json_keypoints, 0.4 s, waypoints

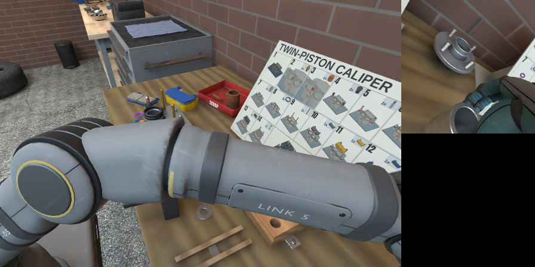R 607 -286 98, 0 0 -100, 89 -46 0, 41, tips 13 13 104, 20 66 105, 5 67 105. Base. Camera 303 -267 457, 32 72 -62, 91 -42 -3
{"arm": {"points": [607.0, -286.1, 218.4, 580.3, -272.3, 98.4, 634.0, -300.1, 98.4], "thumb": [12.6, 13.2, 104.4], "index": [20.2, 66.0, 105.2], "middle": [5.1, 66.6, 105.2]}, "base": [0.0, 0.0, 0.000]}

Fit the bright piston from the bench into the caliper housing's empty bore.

{"arm": {"points": [606.6, -286.0, 254.9, 586.3, -275.7, 134.9, 627.1, -296.7, 135.0], "thumb": [15.0, 43.2, 95.4], "index": [18.2, 49.8, 102.2], "middle": [5.1, 51.3, 101.1]}, "base": [-0.1, -0.1, 0.000]}
